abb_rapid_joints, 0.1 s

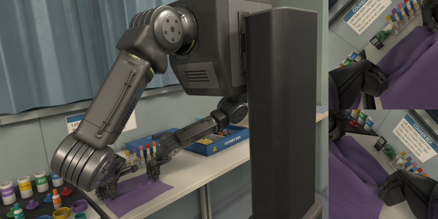R joints 25 13 -80 85 -14 -70 85, 405 27 11, 6 0 -100, 100 1 6, 0, tips 14 37 101, 17 50 104, 3 50 104, -11 48 103, -23 50 92. L joints 2 43 -45 98 1 -40 53, 416 216 11, 4 -2 -100, -99 12 -4, 0, tips 14 -38 100, 18 -50 104, 3 -51 103, -10 -50 102, -23 -51 92. Torso joints 882. Base. Camera -352 564 473, 76 -63 -19, -65 -75 -10
T_ROB_R: MoveAbsJ [25.0,13.0,-80.5,84.9,-14.3,-69.7,85.1], vmax, fine, tool0;
T_ROB_R: g_MoveTo 0.4;
T_ROB_R: Set_thumb [13.9,37.0,101.4];
T_ROB_R: Set_index [17.3,49.8,104.2];
T_ROB_R: Set_middle [3.3,50.2,103.8];
T_ROB_R: Set_ring [-10.9,48.1,102.6];
T_ROB_R: Set_little [-23.5,49.7,92.2];
T_ROB_L: MoveAbsJ [2.4,42.7,-44.8,98.4,0.6,-40.2,53.3], vmax, fine, tool0;
T_ROB_L: g_MoveTo 0.1;
T_ROB_L: Set_thumb [14.4,-38.0,100.5];
T_ROB_L: Set_index [17.7,-50.3,103.8];
T_ROB_L: Set_middle [3.2,-51.2,103.5];
T_ROB_L: Set_ring [-10.3,-49.7,102.0];
T_ROB_L: Set_little [-23.3,-51.3,92.1];
Set_torso [882.2];
Set_base [0.0,0.0,0.0];

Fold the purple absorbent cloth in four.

T_ROB_R: MoveAbsJ [24.8,12.9,-80.6,84.4,-14.3,-69.5,85.2], vmax, fine, tool0;
T_ROB_R: g_MoveTo 0.0;
T_ROB_R: Set_thumb [14.9,47.1,97.3];
T_ROB_R: Set_index [16.7,42.8,102.1];
T_ROB_R: Set_middle [3.4,46.2,102.8];
T_ROB_R: Set_ring [-10.9,47.6,102.6];
T_ROB_R: Set_little [-23.5,49.2,92.2];
T_ROB_L: MoveAbsJ [1.6,42.6,-44.6,98.2,-0.4,-39.8,53.7], vmax, fine, tool0;
T_ROB_L: g_MoveTo 0.0;
T_ROB_L: Set_thumb [14.3,-45.2,97.6];
T_ROB_L: Set_index [17.1,-42.8,101.9];
T_ROB_L: Set_middle [3.2,-48.8,103.3];
T_ROB_L: Set_ring [-10.3,-48.9,101.9];
T_ROB_L: Set_little [-23.3,-50.5,92.1];
